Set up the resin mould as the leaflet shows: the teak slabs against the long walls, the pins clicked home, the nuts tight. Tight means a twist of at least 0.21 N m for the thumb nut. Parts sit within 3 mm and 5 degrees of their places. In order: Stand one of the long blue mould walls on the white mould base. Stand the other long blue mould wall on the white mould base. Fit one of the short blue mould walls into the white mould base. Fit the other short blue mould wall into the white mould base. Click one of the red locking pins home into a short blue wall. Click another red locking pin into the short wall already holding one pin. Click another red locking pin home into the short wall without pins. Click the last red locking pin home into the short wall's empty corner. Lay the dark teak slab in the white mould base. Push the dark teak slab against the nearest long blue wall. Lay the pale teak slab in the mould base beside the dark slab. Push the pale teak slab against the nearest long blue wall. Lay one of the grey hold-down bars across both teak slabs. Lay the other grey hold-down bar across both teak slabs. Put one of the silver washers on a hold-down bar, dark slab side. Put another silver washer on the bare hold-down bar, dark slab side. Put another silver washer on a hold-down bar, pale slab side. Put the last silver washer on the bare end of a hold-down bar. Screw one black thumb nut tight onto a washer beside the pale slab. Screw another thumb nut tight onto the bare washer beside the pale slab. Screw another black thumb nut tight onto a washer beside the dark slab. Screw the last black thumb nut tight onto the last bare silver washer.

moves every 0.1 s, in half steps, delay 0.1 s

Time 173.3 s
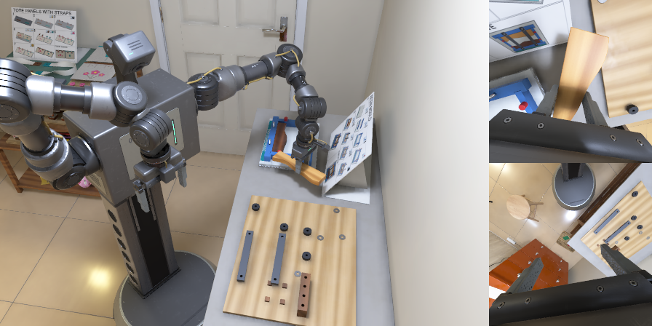C542 R448697438500600500569500572110e382610426 L555791571500600500427500431046e531698624

L508500637501566498500e413496575
L508500637501566498500e421500563
L508498637500566500500
L508498637500566500500
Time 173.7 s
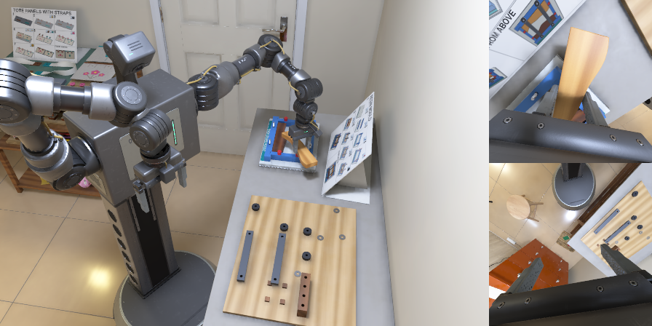C542 R448697438500600500569500572110e382610426 L557791600500600500404500472046e515697638

L509500627501560498500
L507512602501550498500
L503522572501536498500
L502524537503520500500e500508503
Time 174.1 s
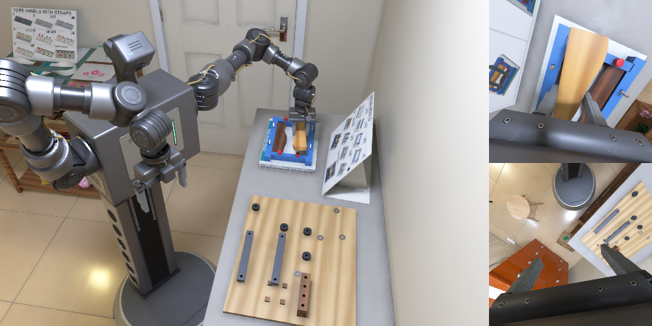C542 R448697438500600500569500572110e382610426 L558793624500600499401500511046e508695642

L501522514e504510498
L502512501
L500504500500500500500
hold
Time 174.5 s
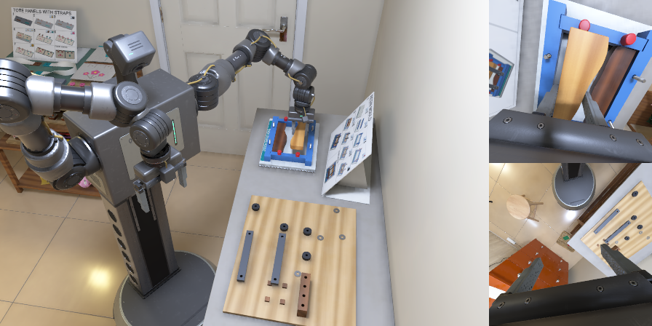C542 R448697438500600500569500572110e382610426 L559797627500600500401500517046e508696642

L498498499
hold
hold
L498506499500502500500
L500512497
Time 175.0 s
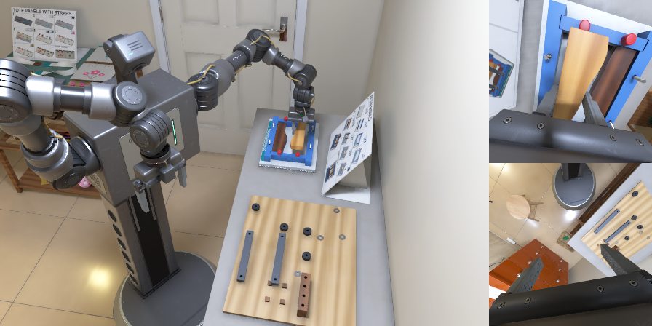C542 R448697438500600500569500572110e382610426 L558797627500600500401500517046e508696642

L500520497
L498522499
L499520502
L500514500
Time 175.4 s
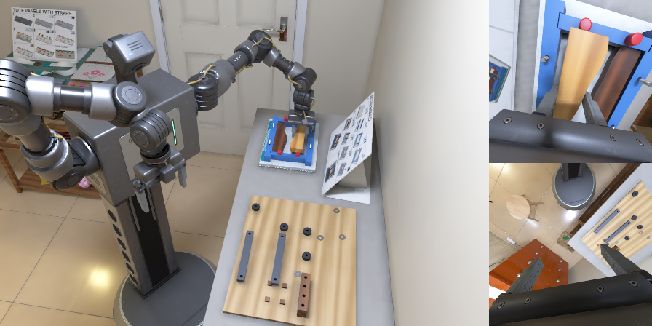C542 R448697437500600500569500572110e382610426 L558802627500600500402500518046e510697641

L498512499
L498510499
L500506500
L500502500
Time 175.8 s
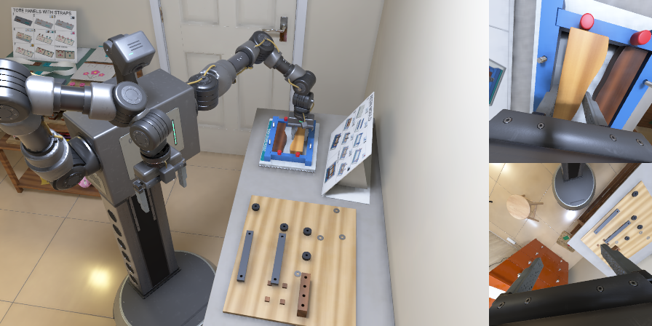C542 R448697437500600500569500572110e382610426 L558804627500600500402500518046e512697640

hold
hold
hold
L500508500
L500518500
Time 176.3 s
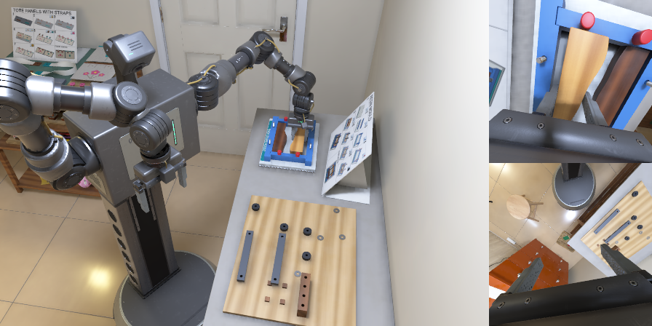C542 R448697438500600500569500572110e382610426 L558805627500600500402500518046e512697640

L500524500
L500524500e519498490
L500516500e518494492
L498508499500500500510e511494494
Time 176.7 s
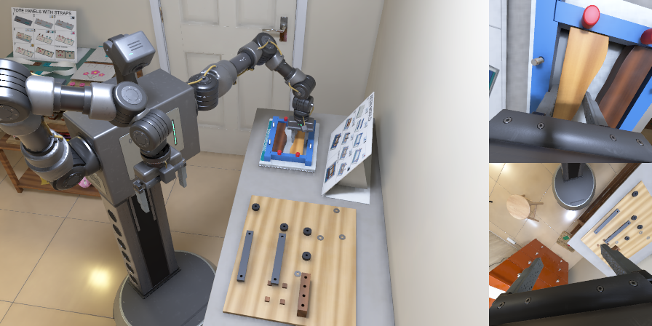C542 R448697438500600500569500572110e382610426 L558810627500600500402500518046e515697638

L500500497500500500504
L498500499
hold
L500498500
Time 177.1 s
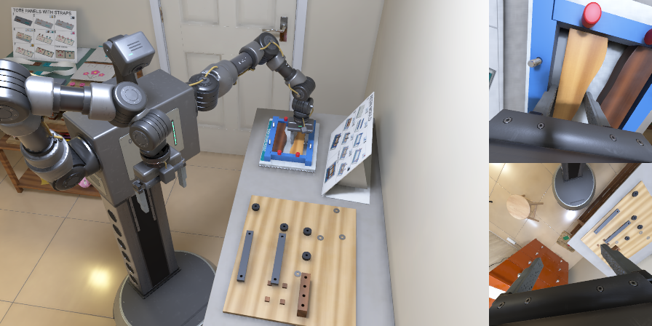C542 R448697437500600500569500572110e382610427 L558810627500600500402500518050e516697637

L500486500
L500472500
L497466500
L500468500500500500540
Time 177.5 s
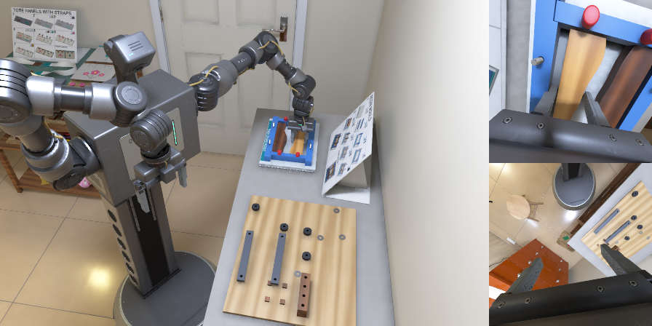C542 R448697437500600500569500572110e382610427 L559807627500600500402500518050e514696639

L513482501500500500540
L526494501500500500540
L536500502500500500540
L536500502500500500531
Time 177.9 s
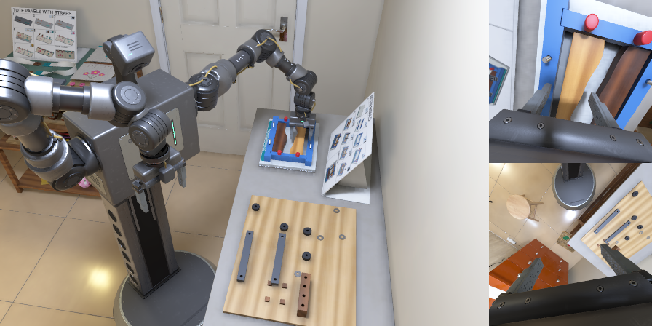C542 R448697437500600500569500572110e382610427 L562803627500600500402500518086e516695638

L524500500
L510502501
L502512501
L500524500
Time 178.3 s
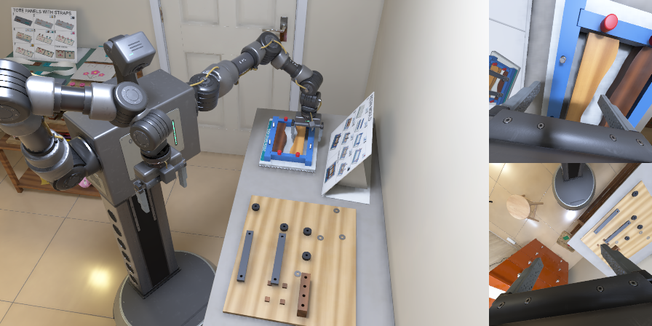C542 R448697437500600500569500572110e382610427 L566804627500600500402500518110e519696636

L501530498
L503528500
L513516498
L520504496
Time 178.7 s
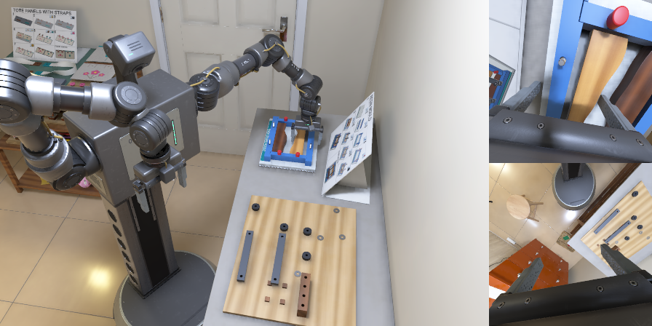C542 R448697437500600500569500572110e382610427 L567810627500600500402500518110e522698633

L518500495
L517500496
L513500498
L508500499
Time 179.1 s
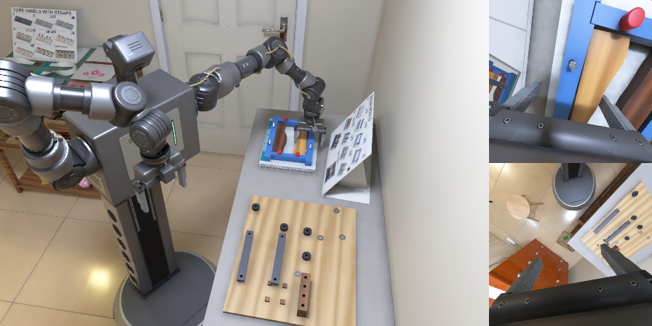C542 R448697437500600500569500572110e382610427 L570810627500600500402500518110e525699631

hold
hold
L498496499
L496490499
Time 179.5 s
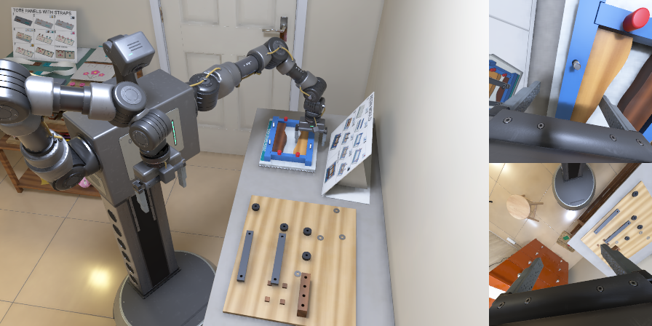C542 R448697437500600500569500572110e382610427 L571810627500600500402500518110e525698631

L494472500
L497450500
L495434493
L493432478500500500460
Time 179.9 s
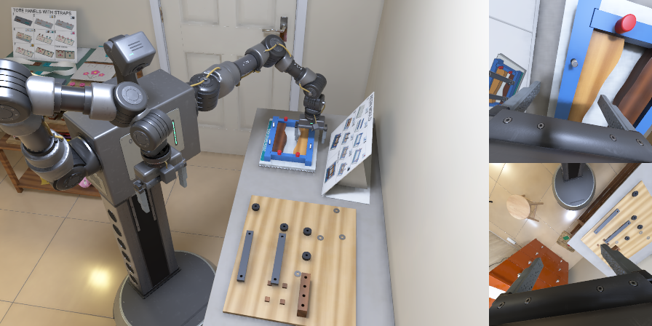C542 R448697437500600500569500572110e382610427 L570803626500600500402500518110e520696635

L485450447500500500460
L478472419502500501460
L470490391502500501460
L465496373500500500460
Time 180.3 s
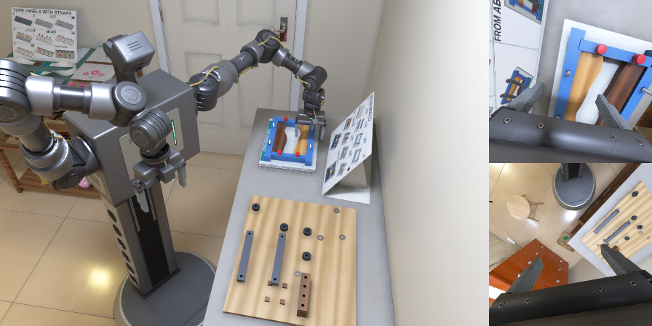C542 R448697438500600500569500572110e382610427 L567793614500600500402500517086e519694635

L463500366499500502467
L461500365
L462500364
L463500366
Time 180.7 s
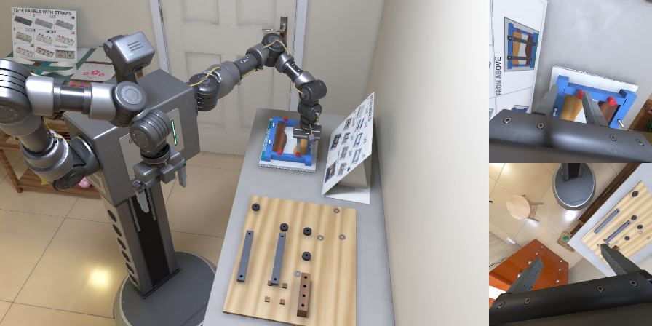C542 R448697437500600500569500572110e382610427 L559793586500600500402500517046e528697628

L463500366500502500500
L463500366e572522412
L463500366e572518396
L464498368e567518386
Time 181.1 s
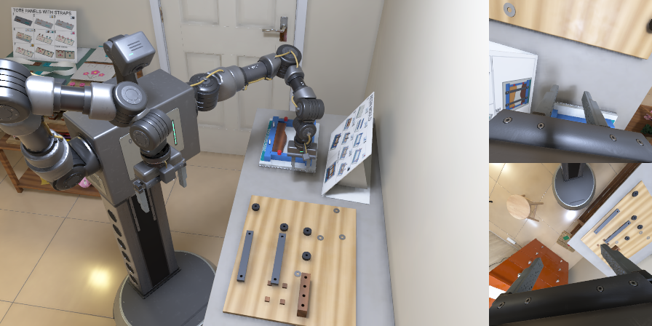C542 R448697438500600500569500572110e382610426 L551793558500600500402500518046e543702609

L463500366e562516374
L461500368e557494359
L463500366e548480351
L464498368e533478343
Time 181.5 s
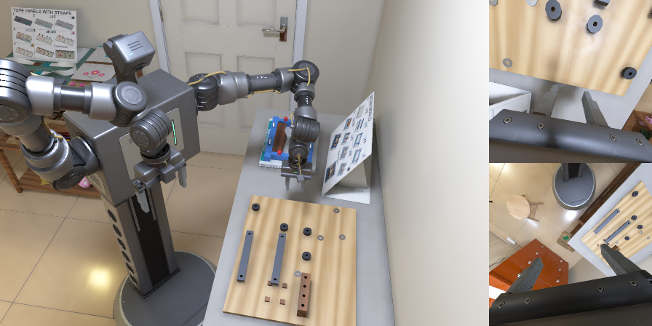C542 R448697438500600500569500572110e382610427 L544794530500600500402500518046e555702580

L461498365e519486344
L463500366e506498351
L463500366e493504359
L463502366e482504359
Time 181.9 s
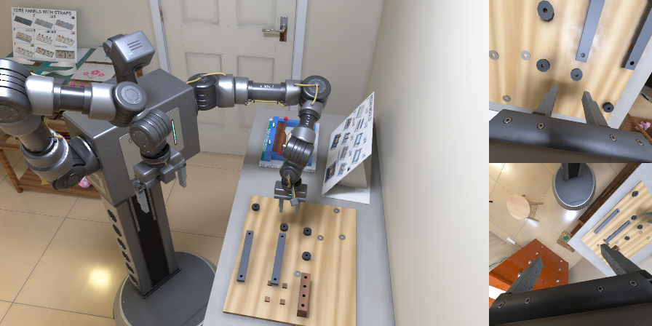C542 R448697437500600500569500572110e382610426 L535794498500600501402500518046e557700548

L463508372
L465520379
L471538400
L481550428
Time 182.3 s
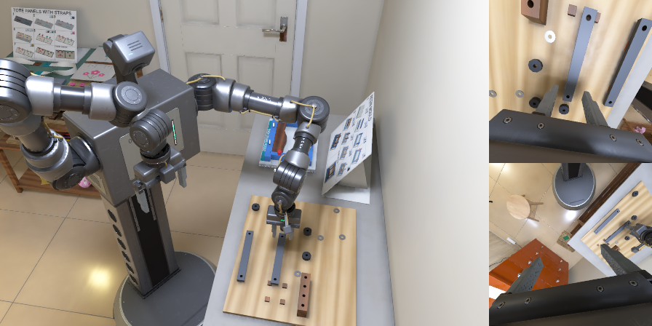C542 R448697437500600500569500572110e382610426 L529796476500600501402500518046e551704523

L490546462
L498530487
hold
L502504501
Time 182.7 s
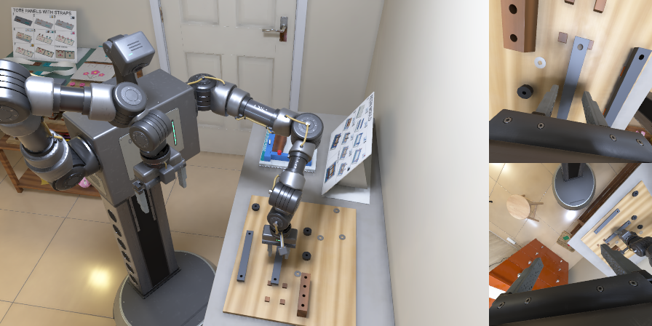C542 R448697437500600500569500572110e382610426 L527805468500600501402500518046e548709518

hold
hold
L502518501500500500494
L502534501
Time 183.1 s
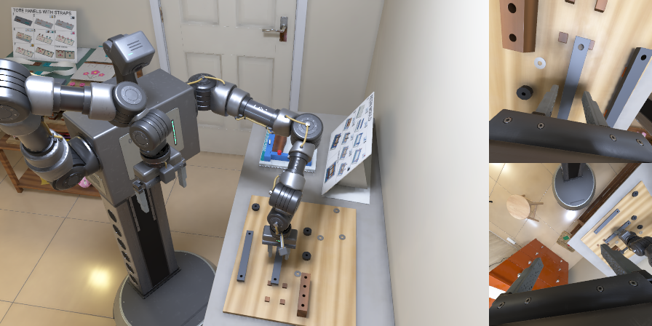C542 R448697437500600500569500572110e382610426 L527805468500600500402500518046e548710518

L499540502
L500532500
L500520500
hold
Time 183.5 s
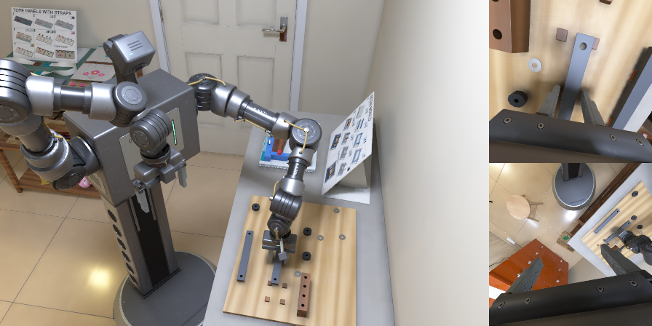C542 R448697437500600500569500572110e382610426 L527813468500600500402500518040e547714517

hold
L499500502500502500474
hold
hold
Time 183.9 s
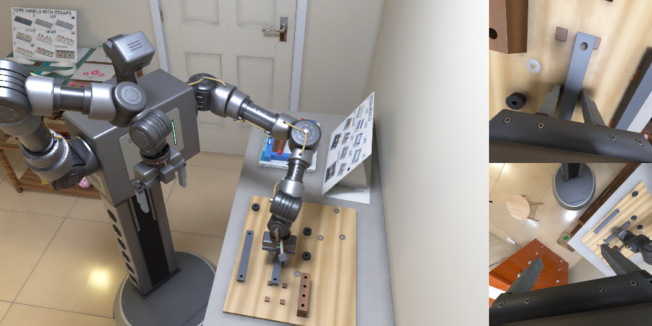C542 R448697437500600500569500572110e382610426 L527813468500600500402500519033e547714517

hold
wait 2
L500498500
L500486500
L500470500
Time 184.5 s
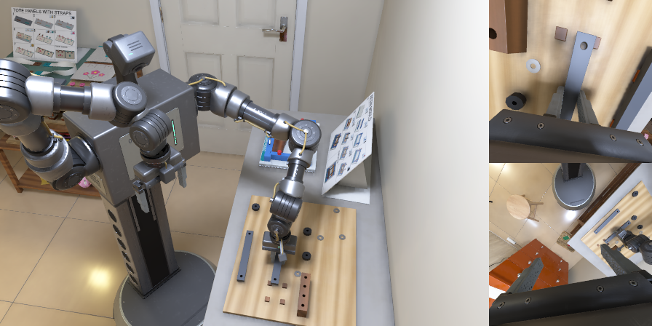C542 R448697437500600500569500572110e382610426 L527813468500600500402500519025e547714518

L500444500
L500426500
L500420500
L499430502e506438500
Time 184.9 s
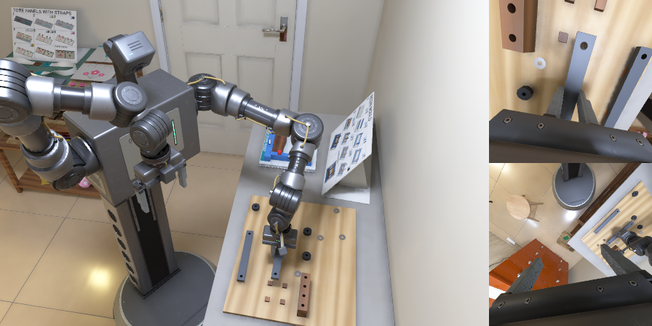C542 R448697437500600500569500572110e382610426 L527800468500600500402500519025e549705519

L500454500e501446496
L498476499e498464496
hold
L500498500
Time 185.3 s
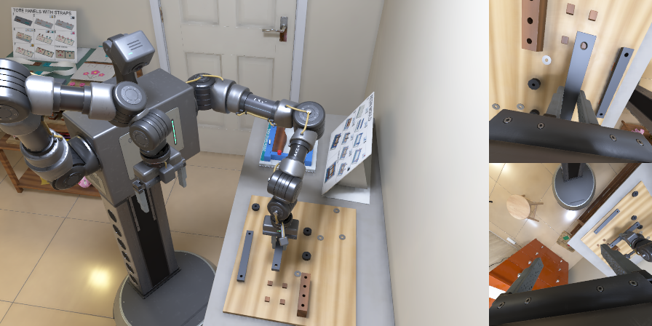C542 R448697437500600500569500572110e382610427 L527792468500600500402500519025e549697518

hold
hold
L505500515500494500500
L511500536500488500500
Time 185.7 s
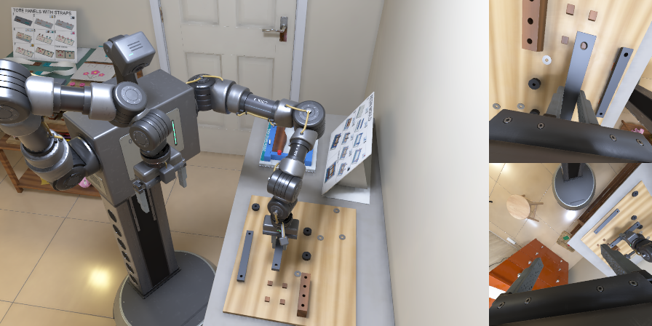C542 R448697437500600500569500572110e382610427 L528792469500600500402500518025e549697519

L522500569500478500500
L531498599500468500500
L535498621500460500500
L537500631500458500500
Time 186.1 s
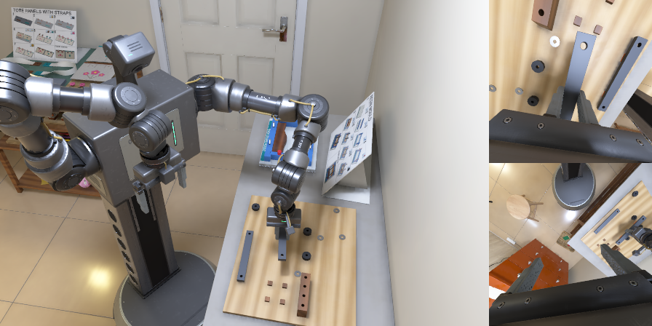C542 R448697437500600500569500572110e382610426 L532792484500600500400500500025e556698538

L534500634500458500500e519496636
L533500632500458500500
L530498633500456500500
L527500633502456501500
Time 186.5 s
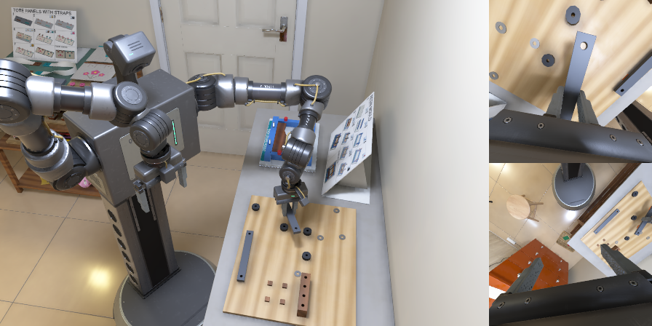C542 R448697437500600500569500572110e382610426 L540792516500600499406500465025e557698568

L525500636502458501500
L523500637501458498500
L521498638501456498500
L518498635500458500500
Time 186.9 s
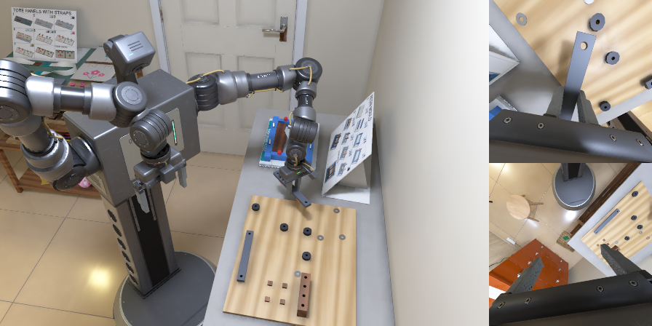C542 R448697438500600500569500572110e382610426 L545792541501600500419500441025e549698599

L516500636500456500500
L515500635501458498500
L512500635501458498500
L509500638500456500500e398506599
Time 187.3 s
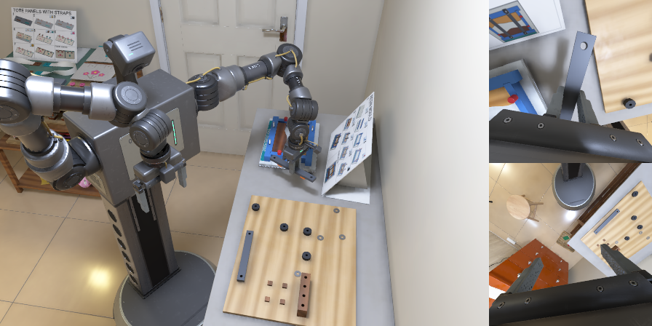C542 R448697438500600500569500572110e382610426 L548792573501600500444500417025e530699626

L505504637500456500500e401500586
L503508633500458500500e410496567
L503506622503462500500e420496552
L501504602501468498500e439498537
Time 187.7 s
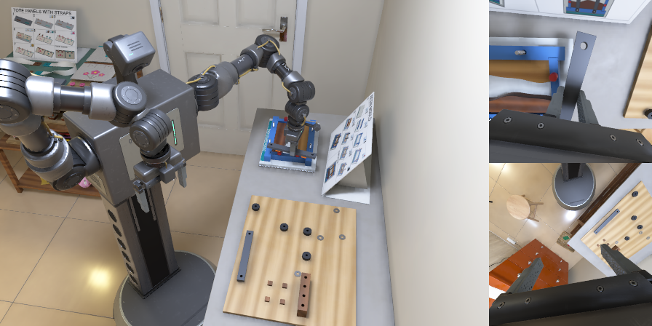C542 R448697438500600500569500572110e382610426 L549793598500600500469500405025e511699641

L500502567501480498500e459496523
L500500537500488500500e479498511
L501498511e495498503
L500500503e500502500
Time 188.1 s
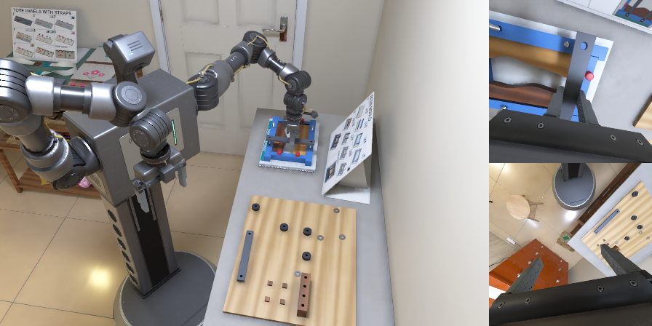C542 R448697438500600500569500572110e382610427 L549794611501600500482500402025e505699644

hold
hold
L500504506
L501508514
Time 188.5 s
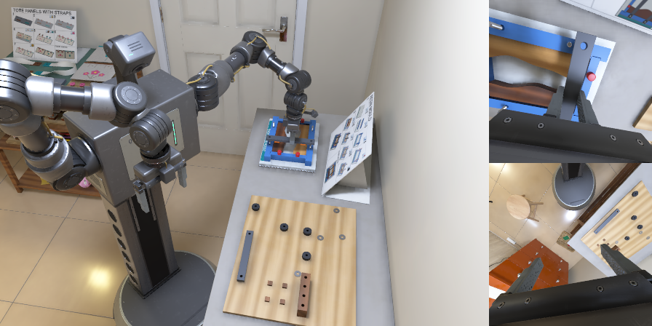C542 R448697437500600500569500572110e382610427 L549794611501600500482500402025e505699644

L502514523502500501500
L503518524
L503516518
L501510508
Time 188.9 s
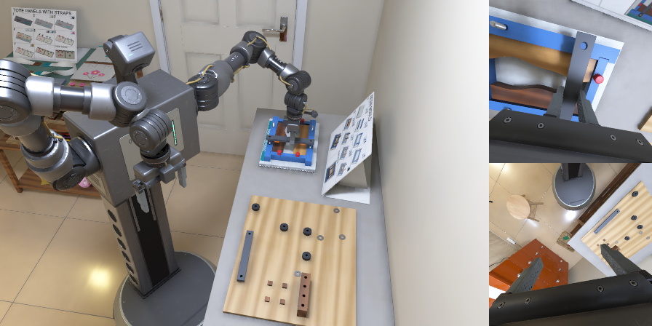C542 R448697438500600500569500572110e382610427 L549797615500600500482500402025e505699644

L500508503
L500508500
L500508500
hold
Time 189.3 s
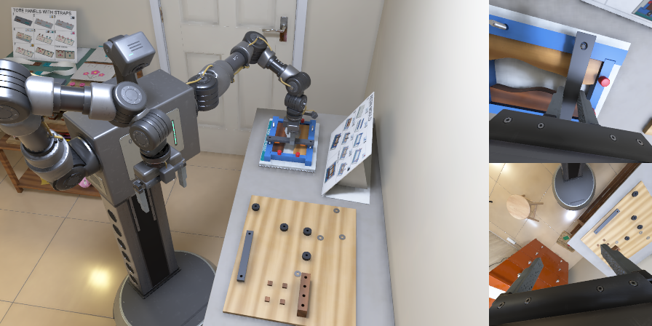C542 R448697437500600500569500572110e382610427 L550799616500600500482500402025e505699644

L498502499
hold
hold
L500498500
